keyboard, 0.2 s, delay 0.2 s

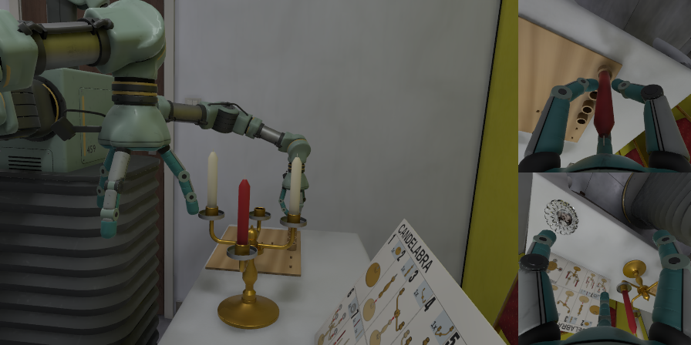R -170 155 537, 0 100 0, 10 0 99, 142, tips 0 -82 147, 71 41 147, -71 41 147. L 141 378 1353, 0 100 0, 66 0 75, 24, tips 0 20 146, 17 -9 147, -18 -10 146. Base. Camera 464, 1 17 99, 100 -4 0

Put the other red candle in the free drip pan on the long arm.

L> x21 thumb 0 3 0 index 2 -2 1 middle -1 -1 0
